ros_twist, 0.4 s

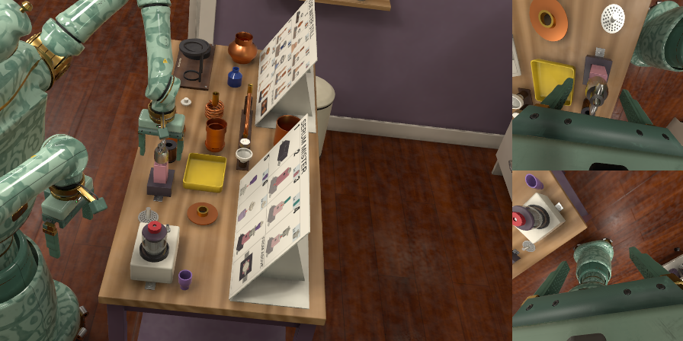R 401 -129 1000, 0 0 -100, 0 -100 0, 110. L 382 305 883, -1 0 -100, -96 -29 1, 86. Base. Camera 1005 -925 2066, -21 72 -66, 92 37 11

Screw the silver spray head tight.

right_twist: {linear: {x: 0.000, y: 0.000, z: 0.000}, angular: {x: 0.00, y: 0.00, z: 0.00}}
right_gripper: {position: 0.110}
left_twist: {linear: {x: 0.000, y: -0.001, z: 0.001}, angular: {x: 0.00, y: 0.00, z: -0.01}}
left_gripper: {position: 0.028}
cmd_vel: {linear: {x: 0.000, y: 0.000}, angular: {z: 0.000}}
